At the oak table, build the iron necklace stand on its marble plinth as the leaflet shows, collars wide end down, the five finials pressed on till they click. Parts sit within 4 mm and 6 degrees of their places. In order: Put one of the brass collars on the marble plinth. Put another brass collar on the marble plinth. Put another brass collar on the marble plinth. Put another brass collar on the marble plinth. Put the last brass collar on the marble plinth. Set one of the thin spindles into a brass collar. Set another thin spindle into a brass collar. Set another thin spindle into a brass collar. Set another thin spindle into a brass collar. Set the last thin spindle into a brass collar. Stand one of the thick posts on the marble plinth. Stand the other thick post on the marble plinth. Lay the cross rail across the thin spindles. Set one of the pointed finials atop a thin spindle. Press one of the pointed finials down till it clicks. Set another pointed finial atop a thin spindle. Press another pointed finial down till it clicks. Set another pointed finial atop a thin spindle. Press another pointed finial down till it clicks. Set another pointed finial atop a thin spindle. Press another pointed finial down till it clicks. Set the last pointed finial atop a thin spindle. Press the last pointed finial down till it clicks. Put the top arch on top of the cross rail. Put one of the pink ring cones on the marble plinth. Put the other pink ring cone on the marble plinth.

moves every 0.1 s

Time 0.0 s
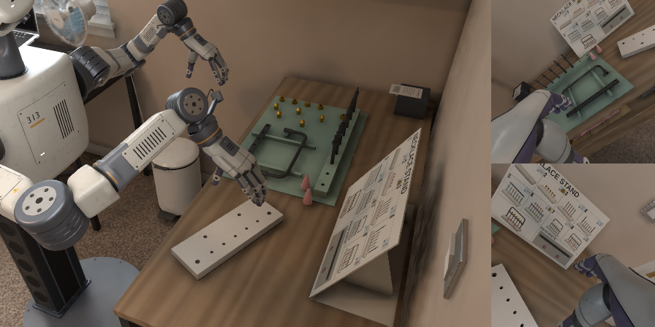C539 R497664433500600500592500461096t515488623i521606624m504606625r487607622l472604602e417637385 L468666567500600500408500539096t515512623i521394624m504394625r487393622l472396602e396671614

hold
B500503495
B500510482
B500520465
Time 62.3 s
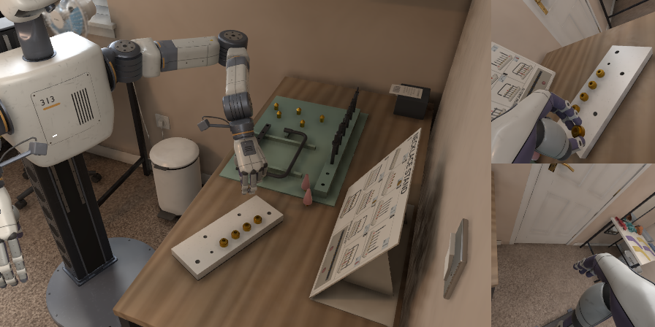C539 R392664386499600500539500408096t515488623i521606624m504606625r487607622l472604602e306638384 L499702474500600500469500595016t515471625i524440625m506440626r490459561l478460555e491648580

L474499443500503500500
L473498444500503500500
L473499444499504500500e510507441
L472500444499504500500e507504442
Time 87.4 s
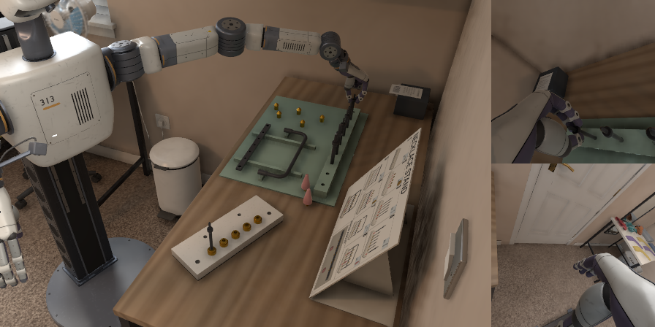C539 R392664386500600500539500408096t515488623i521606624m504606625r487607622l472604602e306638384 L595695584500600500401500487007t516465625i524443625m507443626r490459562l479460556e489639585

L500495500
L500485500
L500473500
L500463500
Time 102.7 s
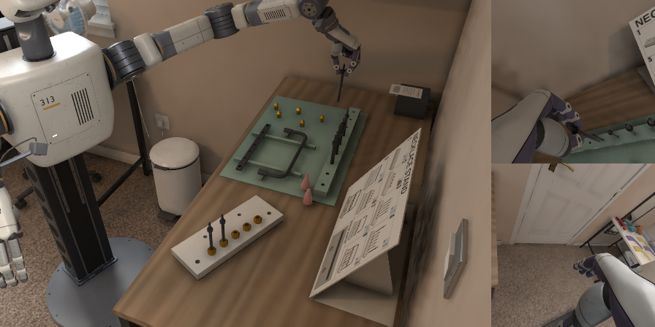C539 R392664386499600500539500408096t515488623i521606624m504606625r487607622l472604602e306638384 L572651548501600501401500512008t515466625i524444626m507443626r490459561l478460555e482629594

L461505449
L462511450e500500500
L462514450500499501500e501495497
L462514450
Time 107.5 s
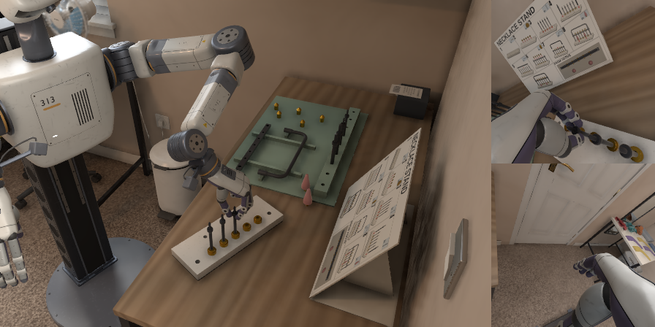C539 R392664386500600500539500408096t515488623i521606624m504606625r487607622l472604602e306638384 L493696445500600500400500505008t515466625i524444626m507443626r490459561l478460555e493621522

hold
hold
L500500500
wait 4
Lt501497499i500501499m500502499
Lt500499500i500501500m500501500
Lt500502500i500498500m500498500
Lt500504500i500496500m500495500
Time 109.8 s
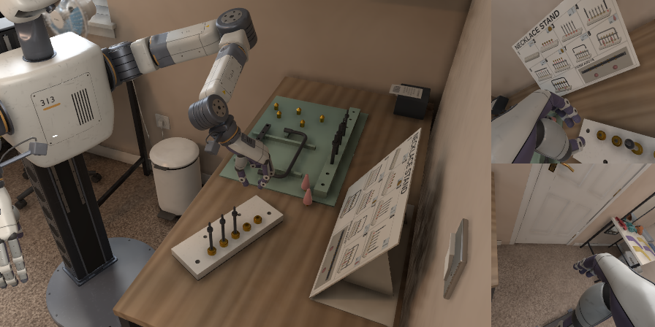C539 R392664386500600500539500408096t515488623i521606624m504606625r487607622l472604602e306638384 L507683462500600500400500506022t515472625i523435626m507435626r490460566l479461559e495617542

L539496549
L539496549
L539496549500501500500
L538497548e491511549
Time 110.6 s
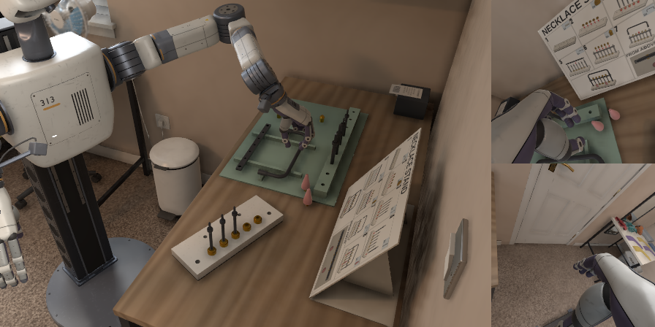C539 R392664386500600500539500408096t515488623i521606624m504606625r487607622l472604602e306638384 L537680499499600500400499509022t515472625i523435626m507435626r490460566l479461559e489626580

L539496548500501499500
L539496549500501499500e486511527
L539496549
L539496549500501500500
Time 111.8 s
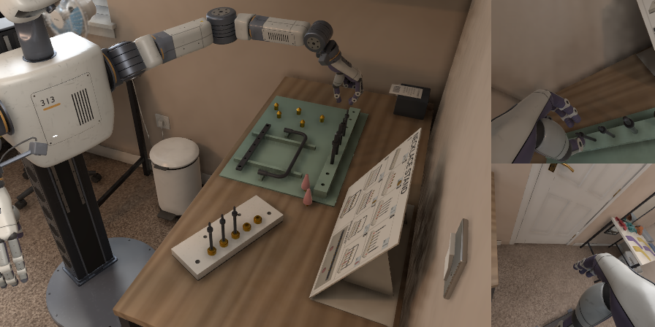C539 R392664386500600500539500408096t515488623i521606624m504606625r487607622l472604602e306638384 L581678554499600500401499513022t515472625i523435626m507435626r490460566l479461559e482633595

L518530523
L509528512
L503519504
hold
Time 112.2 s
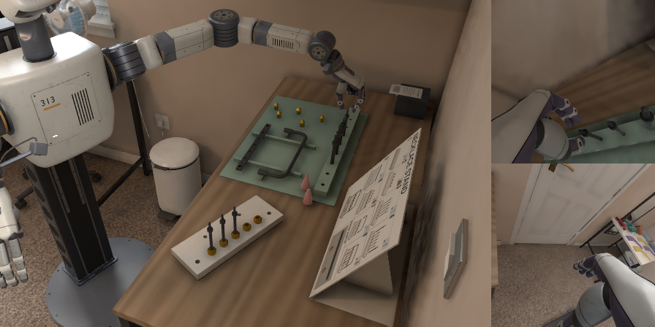C539 R392664386500600500539500408096t515488623i521606624m504606625r487607622l472604602e306638384 L584687559500600501401500513022t515472625i523435626m507435626r490460566l479461559e484635593

hold
hold
hold
L501508499
L501516499499500501500
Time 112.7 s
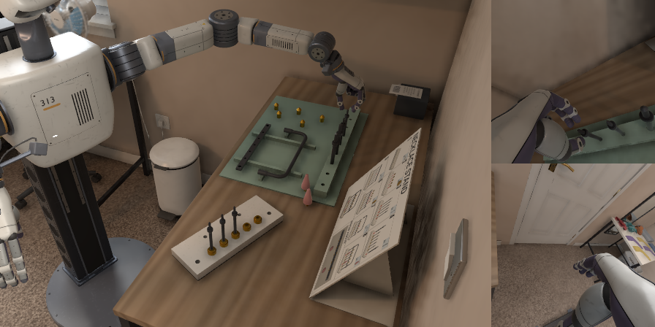C539 R392664386500600500539500408096t515488623i521606624m504606625r487607622l472604602e306638384 L584688558500600500401500513022t515472625i523435626m507435626r490460566l479461559e484635593

L501521499
L501518500
L500511500
hold
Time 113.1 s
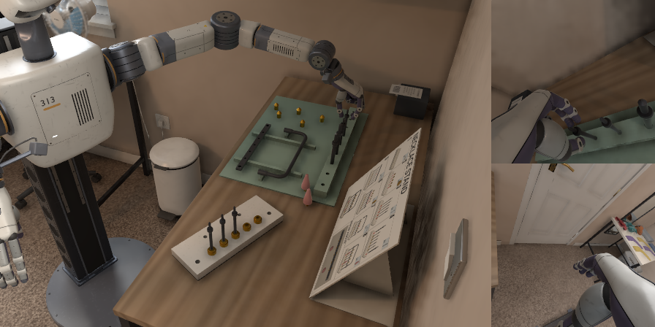C539 R392664386500600500539500408096t515488623i521606624m504606625r487607622l472604602e306638384 L584695558499600500401499513022t515472625i523435626m507435626r490460566l479461559e484636592

hold
L500500500t500493500i500506500m500506500
hold
Lt500493500i500506500m499506500
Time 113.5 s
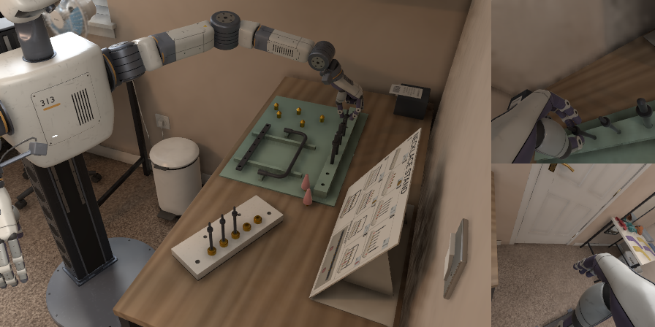C539 R392664386500600500539500408096t515488623i521606624m504606625r487607622l472604602e306638384 L584695558499600500401499513013t515467625i524439626m507439626r490460566l479461559e484636592

Lt500494499i500507499m499506499
Lt500499499i500506499m500502499
Lt500497499i500502499m500502499
Lt501492498m500502499r500500498l500500499
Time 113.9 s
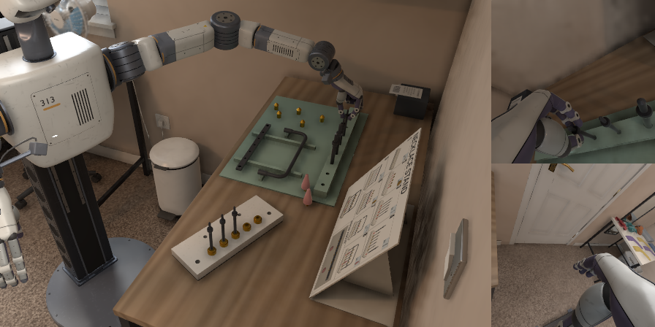C539 R392664386500600500539500408096t515488623i521606624m504606625r487607622l472604602e306638384 L584695558499600500401499513009t514466625i524444625m506442626r490460566l479461559e484636592

Lm500503499r500500497l501500498
Lt501493498i499502500l501500497
Li499503499r500500497
hold
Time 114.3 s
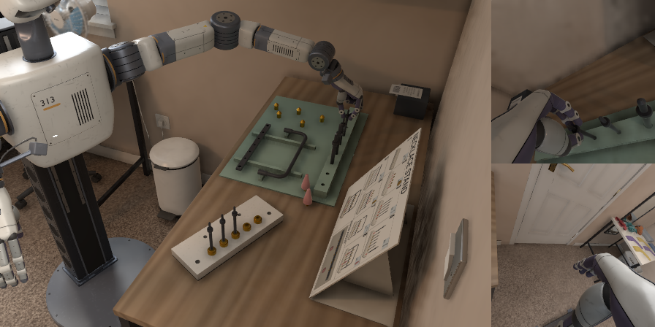C539 R392664386500600500539500408096t515488623i521606624m504606625r487607622l472604602e306638384 L584695558499600500401499513008t515464625i524442626m506441626r490460562l479461556e484636592

Lr500499498l500499499
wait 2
L500489500
L500478500
L500465500
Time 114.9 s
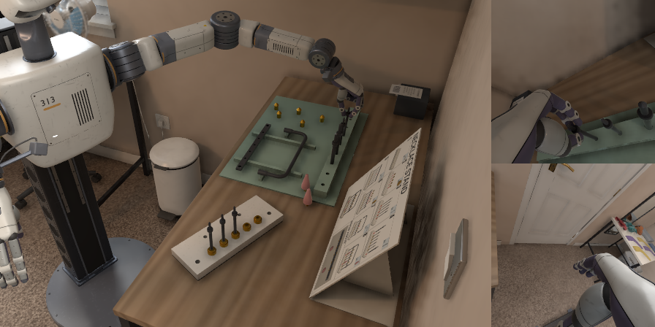C539 R392664386500600500539500408096t515488623i521606624m504606625r487607622l472604602e306638384 L584692558499600500401499513008t515464625i524442625m506441626r490459561l479460556e484636592

L499458499
L497449497
L494443493e499487499
L489440486e499484498
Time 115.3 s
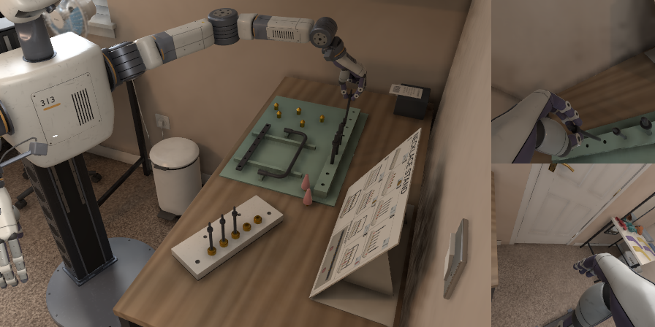C539 R392664386500600500539500408096t515488623i521606624m504606625r487607622l472604602e306638384 L583673557500600499401500513008t515464625i524442625m506441626r490459561l479460556e484633593

L484443478e499483497
L476453469500499500500
L470464461
L465479455
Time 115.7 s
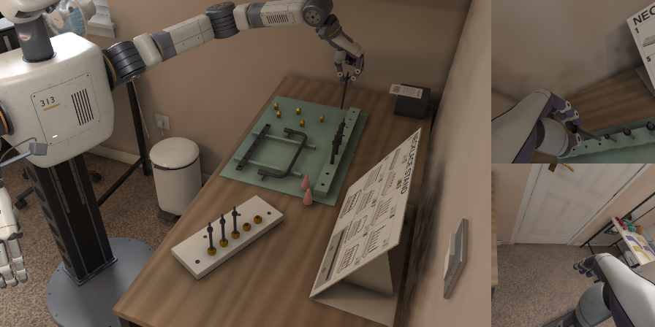C539 R392664386500600500539500408096t515488623i521606624m504606625r487607622l472604602e306638384 L575655546500600499401500513008t515464625i524442625m506441626r490459561l479460556e483628593

L462490452500499500500
L461501450
L461508449500499501500e503494494
L462513450500499501500e503492493
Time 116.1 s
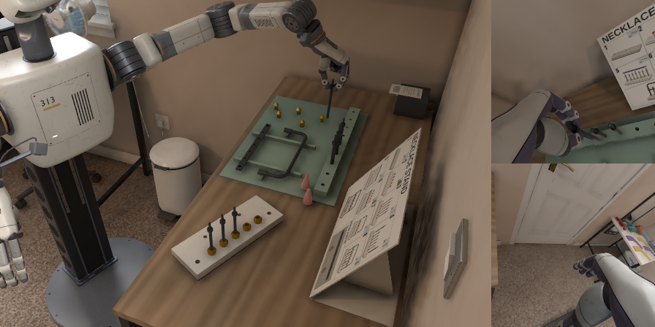C539 R392664386500600500539500408096t515488623i521606624m504606625r487607622l472604602e306638384 L560653528501600500401501511008t515464625i524442625m506441626r490459561l479460556e483627592

L461515451500499501500
R500500500 L461517451500499501500
L462516451500499501500
L462516451
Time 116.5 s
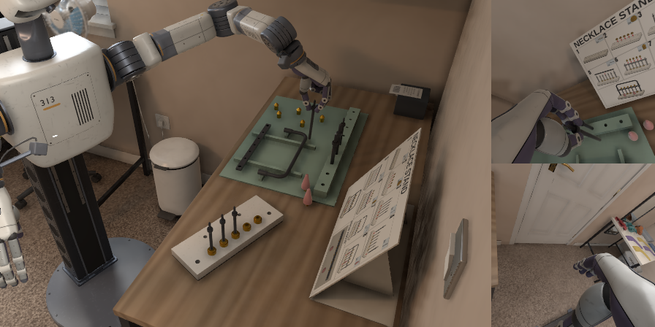C539 R392664386499600500539500408096t515488623i521606624m504606625r487607622l472604602e306638384 L546659509500600500400500510008t515464625i524442625m506441626r490459561l479460556e486624587

L462516451500499500500e510486474
L462516451e511485468
L462515451500498500500e511484464
L461515451e511486459
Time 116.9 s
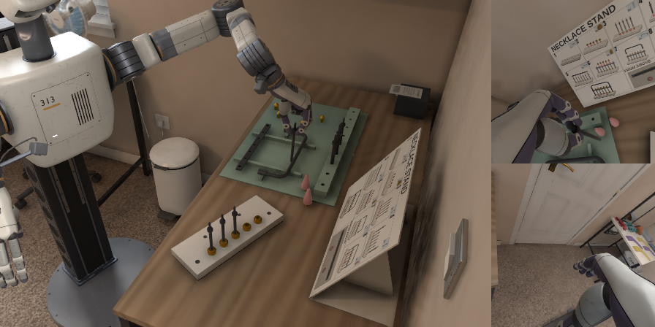C539 R392664386500600500539500408096t515488623i521606624m504606625r487607622l472604602e306638384 L531665490500600500400500508008t515464625i524442625m506441626r490459561l479460556e490619575

L462516452e509486456
L461516451500499501500e508488452
L462516451e506490448
L461515451e504493446
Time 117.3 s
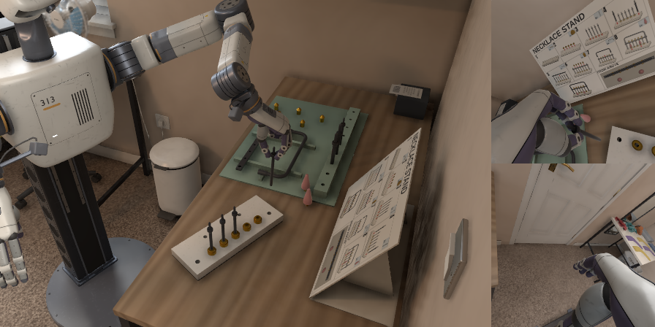C539 R392664386499600500539500408096t515488623i521606624m504606625r487607622l472604602e306638384 L516672472500600500400500506008t515464625i524442625m506441626r490459561l479460556e493614556

L463516452500499500500e501495445
L467521458e499498449
L473525465499499500500
L482525478
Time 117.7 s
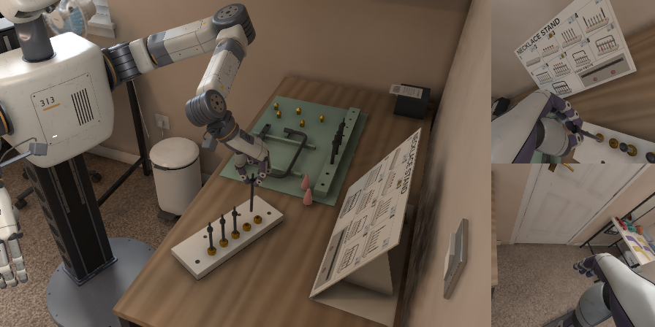C539 R392664386499600500539500408096t515488623i521606624m504606625r487607622l472604602e307638383 L503679455500600500400500505008t515464625i524442625m506441626r490459561l479460556e493613537

L491522489
L498514497
hold
hold
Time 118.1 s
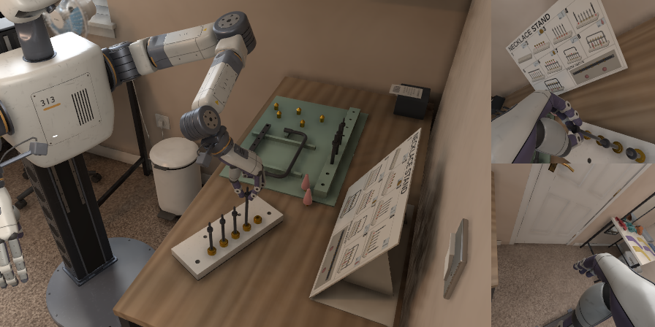C539 R392664386500600500539500408096t515488623i521606624m504606625r487607622l472604602e306638384 L501685452500600499400500505008t515464625i524442625m506441626r490459561l479460556e494616532

hold
L500500501
L501501502
L502502503
L501504503
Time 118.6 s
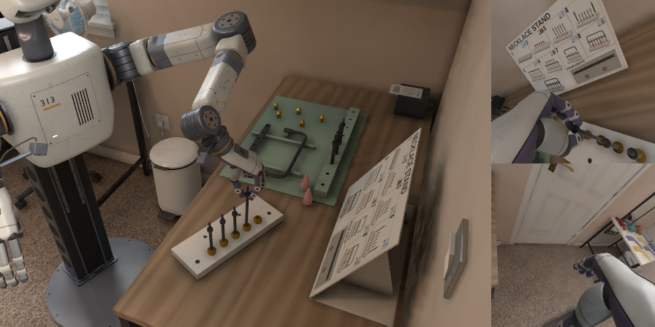C539 R392664386500600500539500408096t515488623i521606624m504606625r487607622l472604602e306638384 L501686453500600499400500505008t515464625i524442625m506441626r490459561l479460556e494616533

L501505502
L500505501
L500505500
L500506500
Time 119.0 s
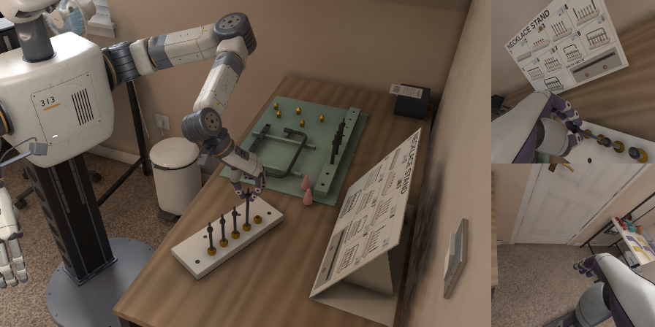C539 R392664386500600500539500408096t515488623i521606624m504606625r487607622l472604602e306638384 L501688453500600499400500505008t515464625i524442625m506441626r490459561l479460556e494617533

L500506500
L500506500
L499505500
L499506500t500495499m500504498l500500499
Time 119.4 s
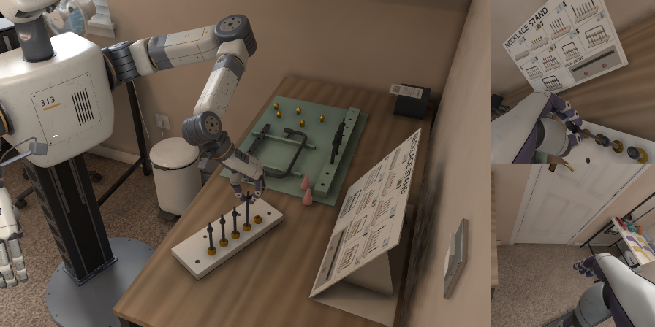C539 R392664386500600500539500408096t515488623i521606624m504606625r487607622l472604602e306638384 L501690453500600499400500505008t515464625i524442625m506441626r490459561l479460556e494618533

L499506499
L499506499
L499505499
L498505499
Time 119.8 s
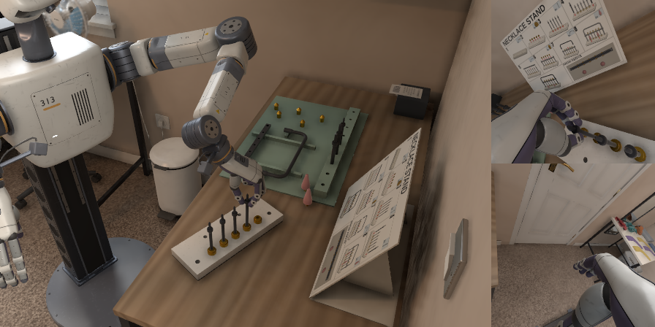C539 R392664386500600500539500408096t515488623i521606624m504606625r487607622l472604602e306638384 L501692453500600499400500505008t515465625i524442625m507442625r490459561l479460555e495619532

L498505499
L499505499
L500505500
L500506500
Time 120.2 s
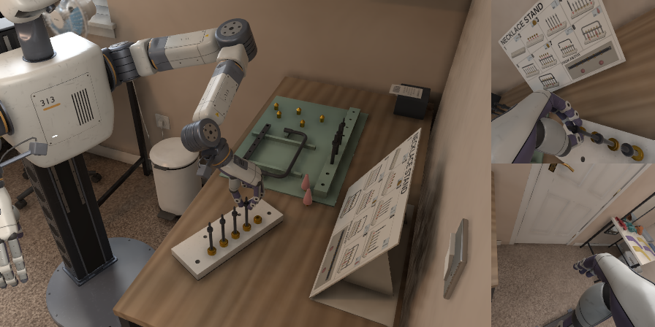C539 R392664386500600500539500408096t515488623i521606624m504606625r487607622l472604602e306638384 L500694453500600499400500505008t515465625i524442625m507442625r490459561l479460555e495620531

L500505500
L500503500
L500501500
Le499496499
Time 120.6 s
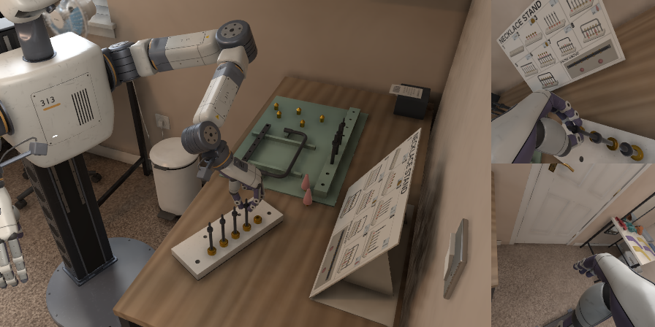C539 R392664386500600500539500408096t515488623i521606624m504606625r487607622l472604602e306638384 L500696453500600499400500505008t515465625i524442625m507442625r490459561l479460555e495621531

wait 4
Lt500496499i500501500m500502499
Lt500499500m500501500
Lt500501500i500499500m500499500
Lt500503500i500497500m500497500
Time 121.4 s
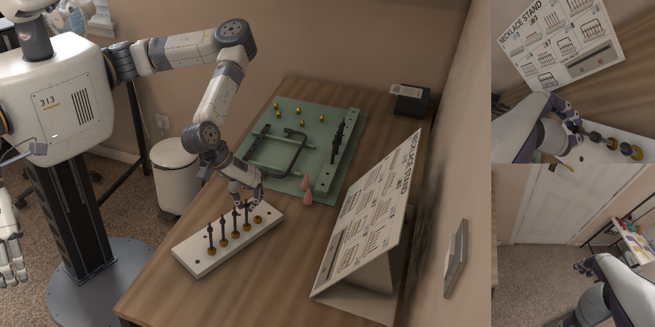C539 R392664386500600500539500408096t515488623i521606624m504606625r487607622l472604602e306638384 L500696453500600499400500505009t515466625i524442626m507441626r490459561l479460555e495620531

Lt500505500i500494500m500495500
Lt500506500i500493500m500493500r500500502l500500502
Li500496500m500496500r500501503
Lt500501499m500499500
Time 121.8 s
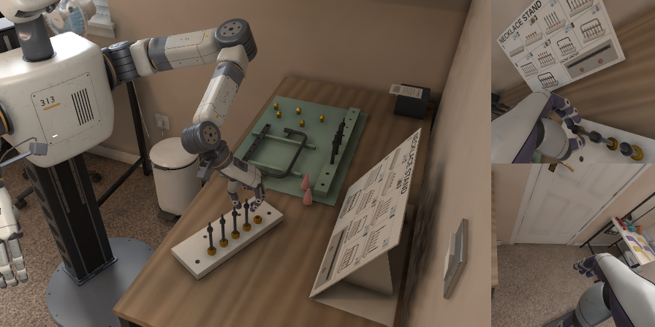C539 R392664386500600500539500408096t515488623i521606624m504606625r487607622l472604602e306638384 L500696453500600499400500505022t515472625i524435625m507435626r490460562l478460556e495620531

Lr500500502l500500502
Lr500500502
L500498500t500501500m500499500l500500502
L501489501t500501500r500500502
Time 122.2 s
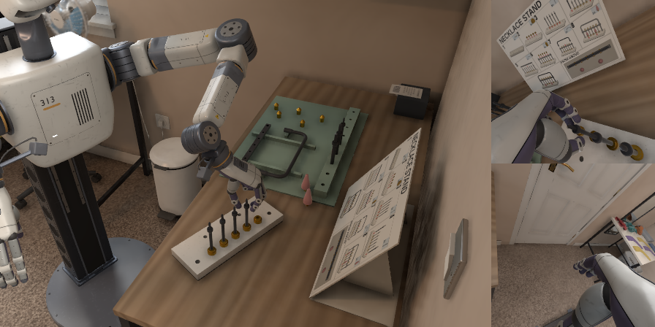C539 R392664386500600500539500408096t515488623i521606624m504606625r487607622l472604602e306638384 L500695453500600499400500505021t515471624i524435625m507435626r490460565l478460559e495620531

L503479504l501501501
L513474516
L524475529
L533482540500501500500e501496549
